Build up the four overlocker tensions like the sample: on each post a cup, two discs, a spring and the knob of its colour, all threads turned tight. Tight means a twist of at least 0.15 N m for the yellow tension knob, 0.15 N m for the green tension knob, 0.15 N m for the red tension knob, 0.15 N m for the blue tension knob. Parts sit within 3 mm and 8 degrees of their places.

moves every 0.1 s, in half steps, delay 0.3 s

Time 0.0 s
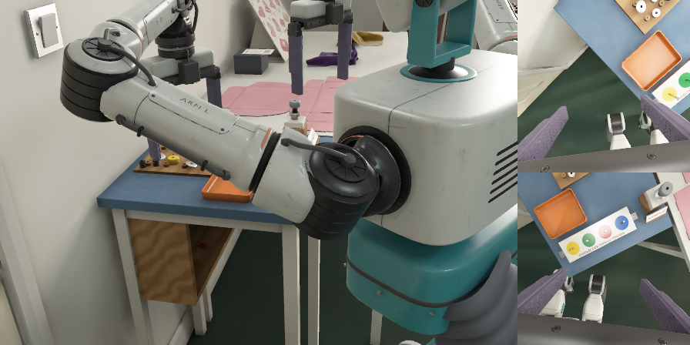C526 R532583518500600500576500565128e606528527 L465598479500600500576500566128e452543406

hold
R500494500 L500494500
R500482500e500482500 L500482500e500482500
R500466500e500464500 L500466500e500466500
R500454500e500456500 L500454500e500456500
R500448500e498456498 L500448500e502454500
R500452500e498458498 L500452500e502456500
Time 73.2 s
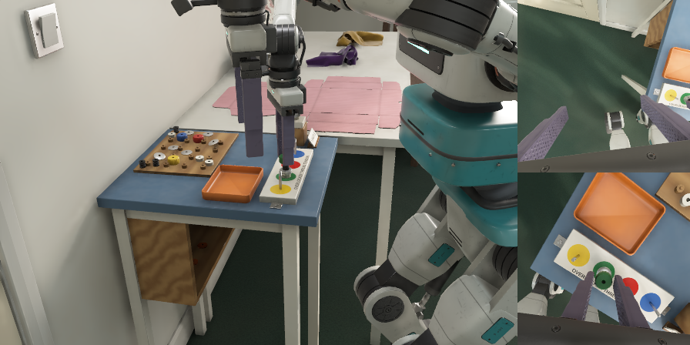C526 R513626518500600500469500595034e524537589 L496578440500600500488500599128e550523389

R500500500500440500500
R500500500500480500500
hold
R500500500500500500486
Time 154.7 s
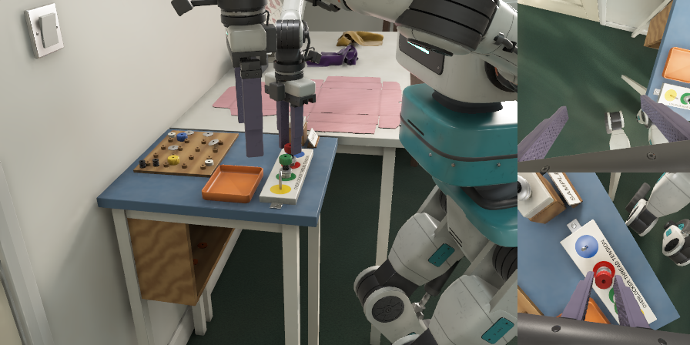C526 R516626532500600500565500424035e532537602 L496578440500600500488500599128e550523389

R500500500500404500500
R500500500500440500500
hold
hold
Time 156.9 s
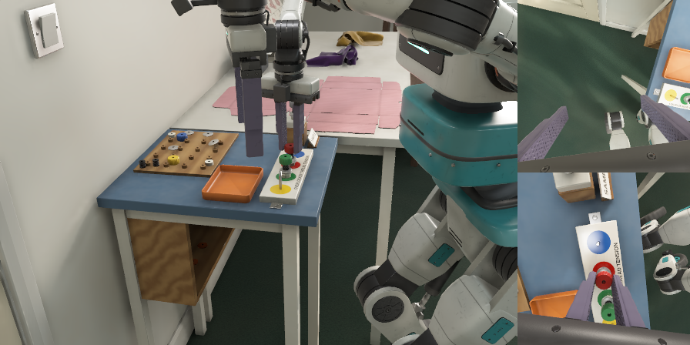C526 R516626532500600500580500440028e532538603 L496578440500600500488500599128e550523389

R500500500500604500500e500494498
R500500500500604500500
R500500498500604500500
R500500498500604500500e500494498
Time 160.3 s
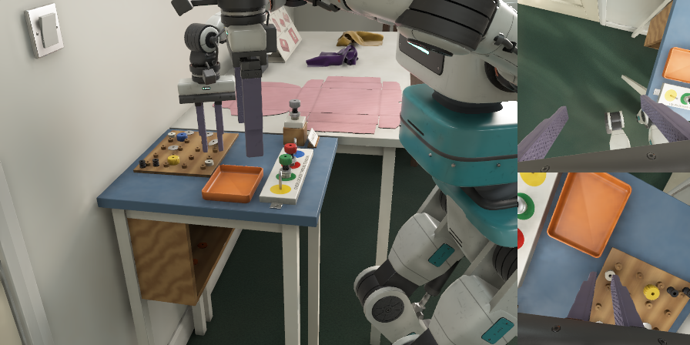C526 R469629541501600500400501496026e523541590 L496578440500600500488500599128e550523389

hold
hold
R500508498
R500516498
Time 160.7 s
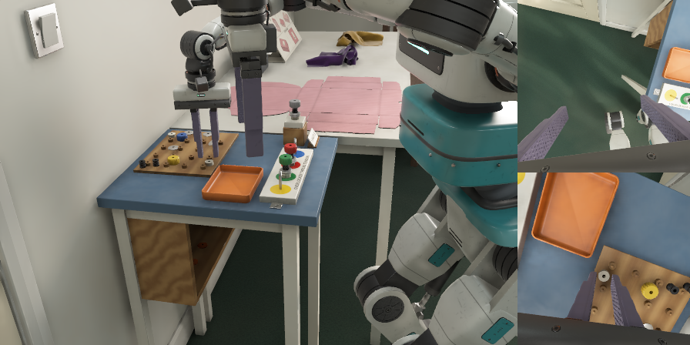C526 R467632542500600500400500502026e522543588 L496578440500600500488500599128e550523389

R500520500
R500520500
R500514500
R498510500
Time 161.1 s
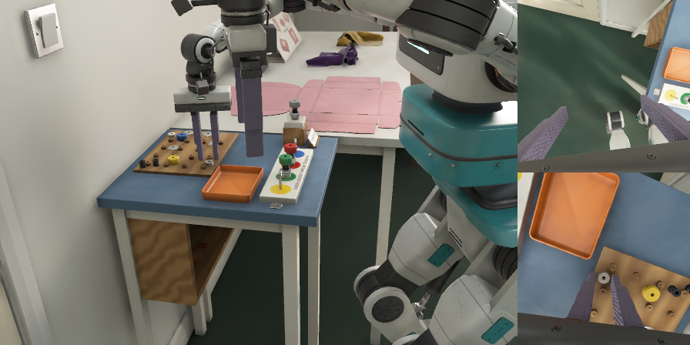C526 R467634541500600500400500502026e522544588 L496578440500600500488500599128e550523389

hold
hold
R502500500500500502489
hold
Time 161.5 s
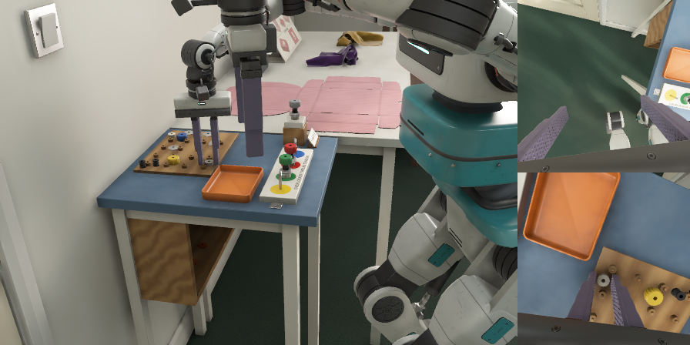C526 R466637541500600500400500502026e521546587 L496578440500600500488500599128e550523389

hold
hold
hold
hold
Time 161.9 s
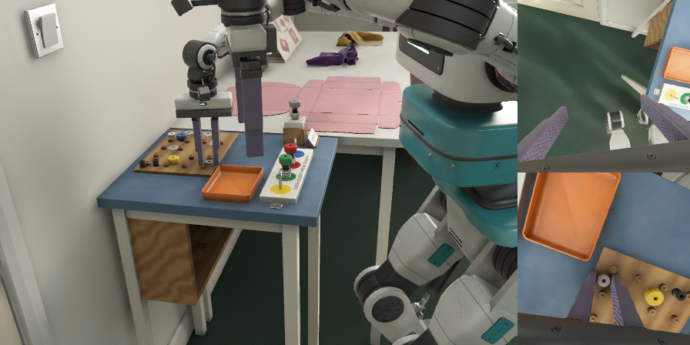C526 R467637541499600500400499501026e521546588 L496578440500600500488500599128e550523389

hold
R500500500500500498495
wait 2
R500482500
R502466500
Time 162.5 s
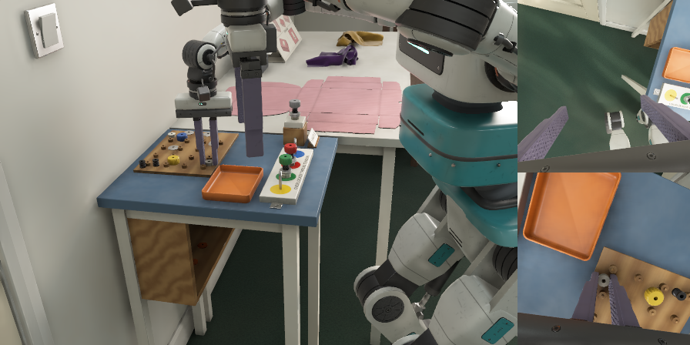C526 R467637542500600500400500502019e521546587 L496578440500600500488500599128e550523389

R516456502500490500500
R536456503500478500500e520468528
R560462507500472500500
R578470509502468500500
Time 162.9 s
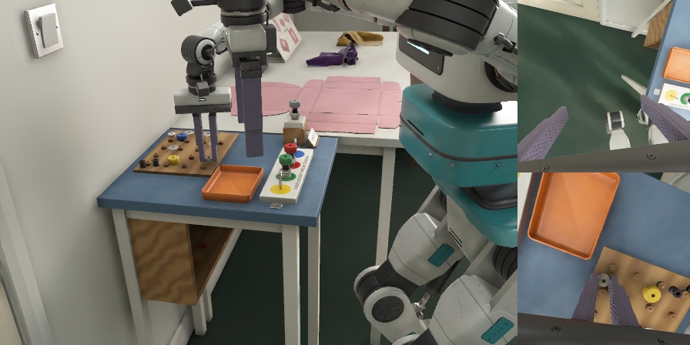C526 R467633542500600500400500501019e523543589 L496578440500600500488500599128e550523389

R588478511502464498500
R592482511500464498500
R592486511500466498500
R592488511500466498500
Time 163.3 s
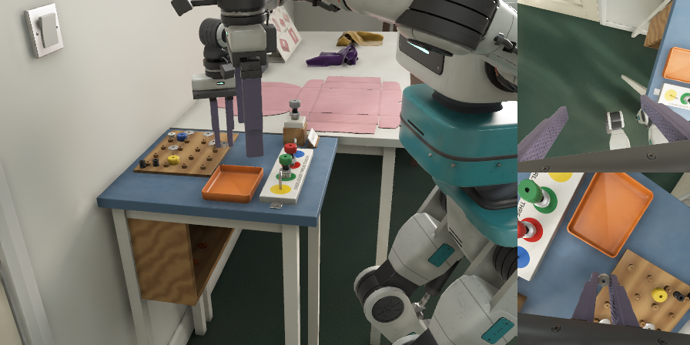C526 R479625543499600500402499481019e528538597 L496578440500600500488500599128e550523389

R592488511500464498500e543494539
R588490509500464498500
R578498507500466498500
R564506507500466498500
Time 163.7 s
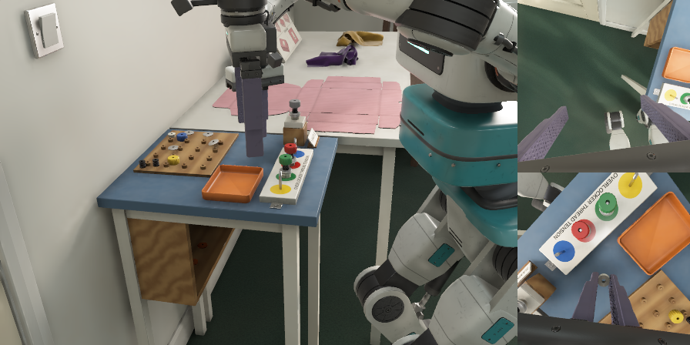C526 R499622545499600500410499456019e538537608 L496578440500600500488500599128e550523389

R544512505502470498500
R526514504502476498500
R510510502500486498500
hold
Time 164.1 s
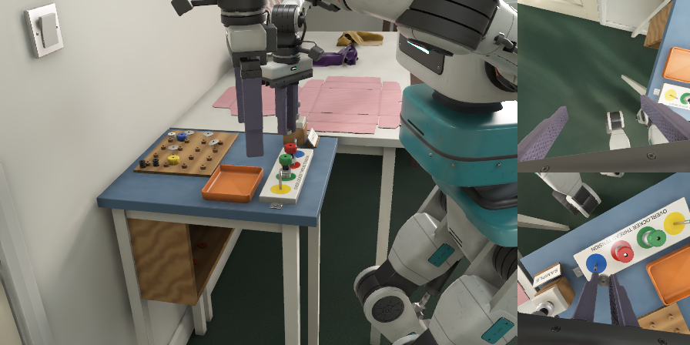C526 R516621547499600500426499433019e546538615 L496578440500600500488500599128e550523389

hold
R500500500
hold
R500504500
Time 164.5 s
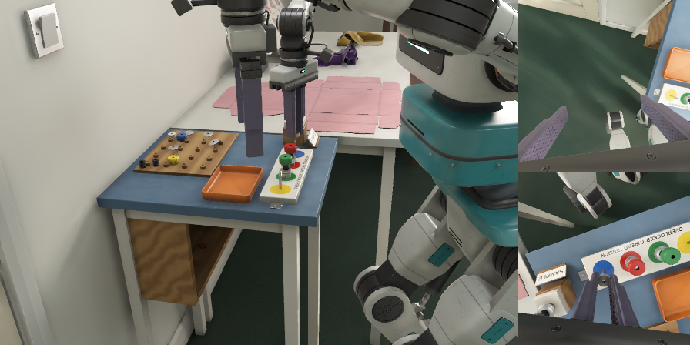C526 R520623548500600500434500425019e546539616 L496578440500600500488500599128e550523389

R500506500
R500508500
R500512500
R500522500
R500530500
